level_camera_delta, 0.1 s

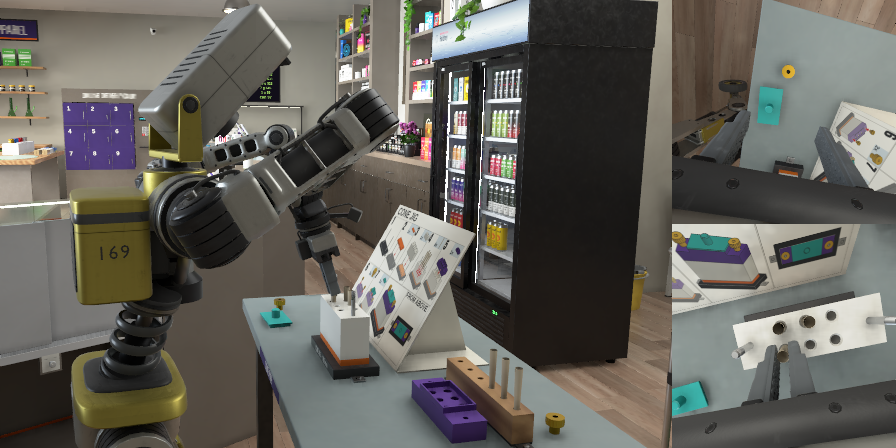R -3 338 1283, 28 96 6, 25 -1 -97, 11. L -132 256 1563, 0 100 0, 97 0 24, 72. Base. Camera 479, 0 16 99, 100 -1 0

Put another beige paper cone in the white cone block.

R500506500500500500499 L500500500
